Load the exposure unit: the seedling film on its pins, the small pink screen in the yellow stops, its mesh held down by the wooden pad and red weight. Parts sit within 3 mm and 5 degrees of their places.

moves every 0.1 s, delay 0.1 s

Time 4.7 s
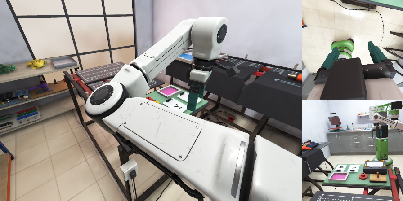C533 R541569352500600500552500586094e479545311 E441533

hold
B501498500
B502493500
B503485500
B505478500
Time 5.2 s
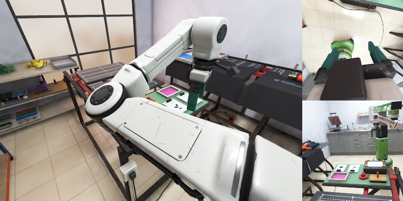C533 R541569352500600500552500586094e478545310 E441533

B507471500
B509464501
B510458501
R500500500 B511453500
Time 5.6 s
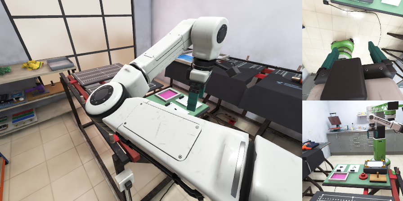C533 R541569352500600500552500586094e479545311 E441533

B513448500
B514443500
B515439500
B516436501
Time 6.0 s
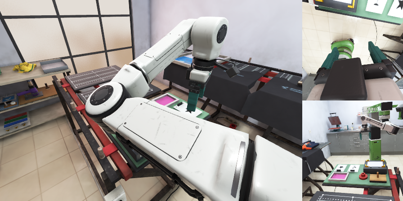C533 R541569352500600500552500586094e479545311 E441533

B516434501
B516433500
B516432500
B516433501
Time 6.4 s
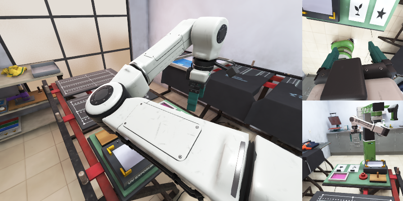C533 R541569352500600500552500586094e479545311 E441533

B516434501
B516436500
B515439500
B514443500
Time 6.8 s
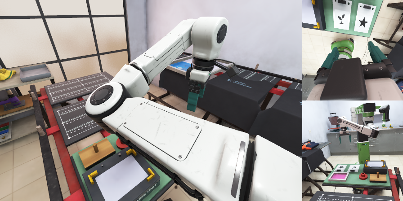C533 R541569352500600500552500586094e478545308 E441533

B513448501
B511453501
B510458500
B509465500
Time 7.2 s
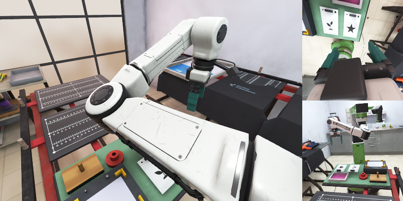C533 R541569352500600500552500586094e478545309 E441533

B507472500
B505478500
B503485500
B502493500
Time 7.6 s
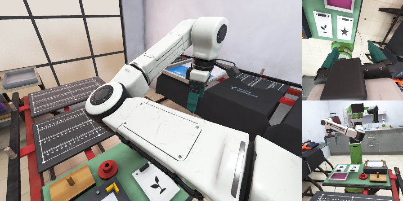C533 R541569352500600500552500586094e479545310 E441533

hold
hold
hold
E500504
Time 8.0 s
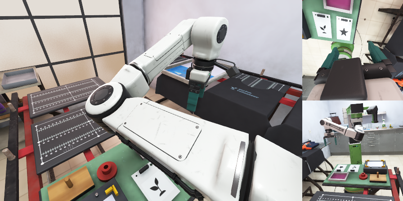C533 R541569352500600500552500586094e479545311 E441533

E502524
E505555
E508584
E509598
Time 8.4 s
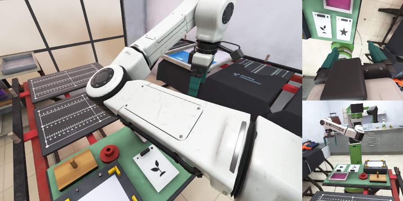C544 R543564353500600500553500585094e480540313 E442544

E508590
E505563
hold
hold
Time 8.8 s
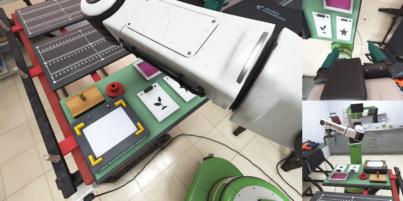C562 R547557358500600500555500583094e483533320 E444562

hold
hold
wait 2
R496503498500497500460e494499494
R489507495500492500460e488497487
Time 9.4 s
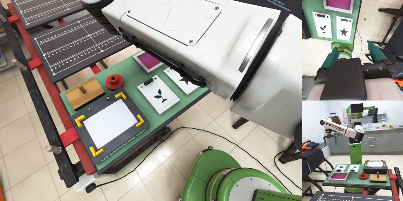C563 R547557358500600500555500584094e482533319 E444563

R479513491500485500460e478494475
R472519487500479500500e473490466
R465524484500475500500e470484457
R462527482500473500460e470478452
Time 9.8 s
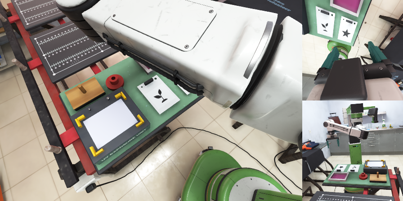C563 R535566352500600500528500596080e471529305 E444563

R460527482500471500460e474477451
R460526482500471500460
R460526482500471500468e484507455
R460529481500471500500e487516455
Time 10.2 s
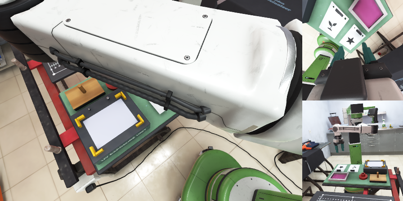C563 R520576346500600500490500599048e461525285 E444563

R461528482500471500500e491517458
R464530484500472500500e493518460
R471530487500478500500
R480531491500485500500e501525479
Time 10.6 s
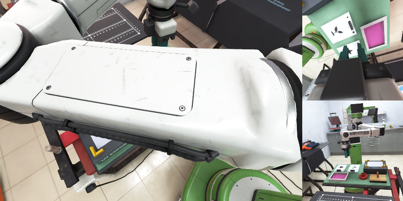C563 R503589339500600500450500587030e459533268 E444563

R488532495500492500500e503527486
R494533496e504523492
R497533498e504518496
R499532500
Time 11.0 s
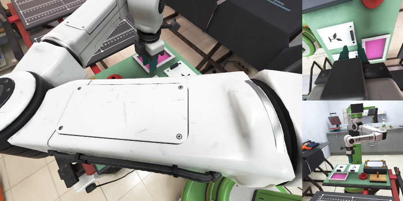C563 R499603336501600500441500581030e460543264 E444563

R501525500
R501516499
R500508500
hold
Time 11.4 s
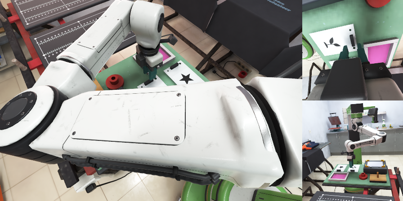C563 R499613336500600500441500581030e461548263 E444563

hold
hold
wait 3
R499505499
R498512498500499501500
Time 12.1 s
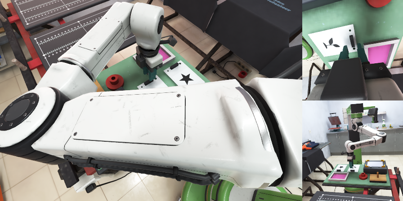C563 R499613336500600500441500581030e461548263 E444563

R498518498
R499520498500499500484e502507498
R499518499e502506499
R499513499
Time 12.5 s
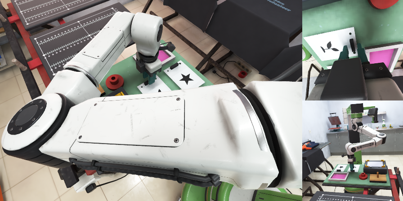C563 R498621335500600500440500580030e462551262 E444563

R500507500
hold
hold
R501499500500500500486
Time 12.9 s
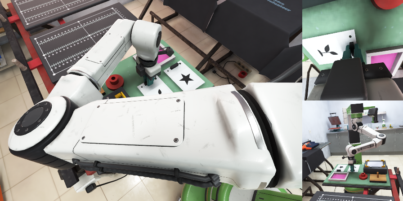C563 R498624336500600500440500580014e463553262 E444563

hold
hold
hold
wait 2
R500494500
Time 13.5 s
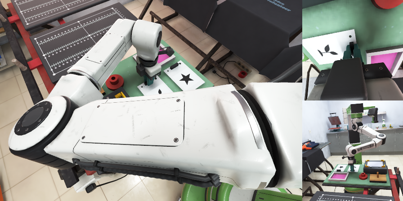C563 R498624336500600500440500580011e463553262 E444563

R499487499
R498475498
R494467496
R484467488e493478483
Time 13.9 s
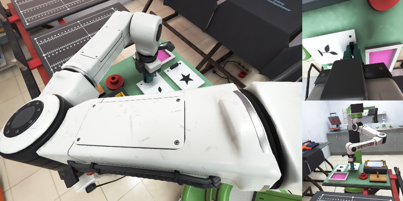C563 R496614335500600500440499580011e461548260 E444563

R474472480e494477472
R466479475e497481464
R462485472e500485459
R459489470
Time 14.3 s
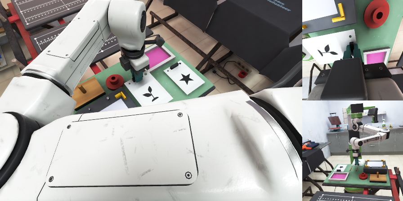C563 R483604325500600500440499580011e460540246 E444563

R459489470
R459489471
R460489471e507488467
R460491470499499500500e507487471
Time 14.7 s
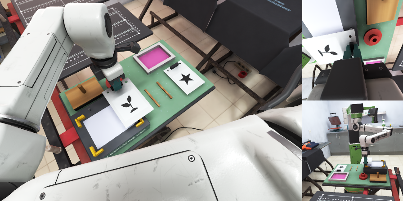C563 R463599310500600500440500580011e462536230 E444563

R462493472e507490476
R472506479
R483518487
R492521494
